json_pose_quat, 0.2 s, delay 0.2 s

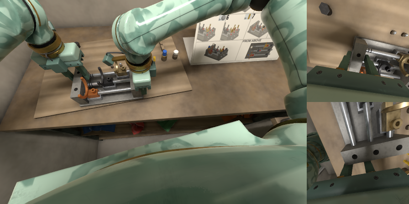R 390 -34 889, 0 0 -100, 99 -11 0, 30. L 479 184 913, 0 0 -100, -11 -99 0, 40. Base. Camera 166 -15 1252, 39 -10 -91, -25 -97 0
{"right": {"position": [0.390, -0.034, 0.889], "rotation": [0.000, 0.744, 0.668, 0.001], "gripper": 0.030}, "left": {"position": [0.479, 0.184, 0.913], "rotation": [0.001, -0.999, 0.054, 0.001], "gripper": 0.040}, "base": [0.000, 0.000, 0.000]}

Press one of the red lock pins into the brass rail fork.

{"right": {"position": [0.390, -0.034, 0.896], "rotation": [-0.001, 0.745, 0.667, 0.004]}, "left": {"position": [0.480, 0.184, 0.920], "rotation": [0.001, -0.999, 0.050, 0.001], "gripper": 0.039}}
